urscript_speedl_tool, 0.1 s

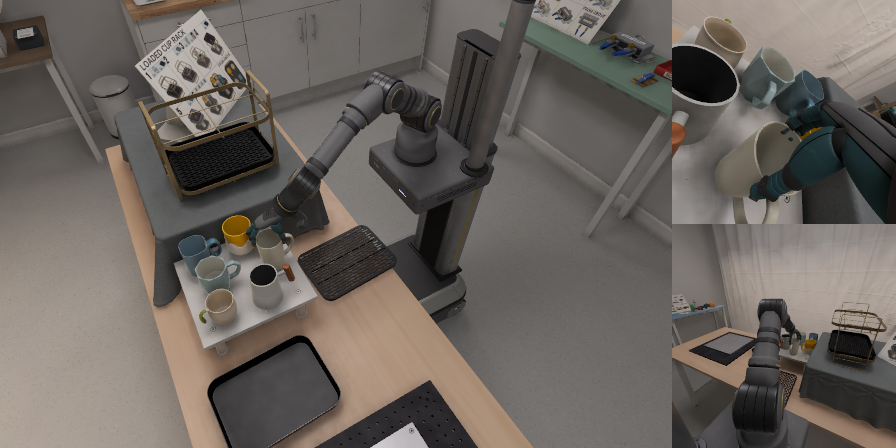R -188 877 736, 0 100 0, -100 0 -7, 64, tips 12 1 106, 18 77 106, 3 78 105. Base. Camera 1095, -1 74 67, 100 1 0

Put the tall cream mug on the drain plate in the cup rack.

speedl(in_tool([0.000, 0.000, 0.000, 0.00, 0.00, 0.00]), a=5)
rq_move(101)
set_thumb([0.000, 0.000, 0.000])
set_index([0.000, 0.000, 0.000])
set_middle([0.000, 0.000, 0.000])
set_base([0.000, 0.000, 0.00])
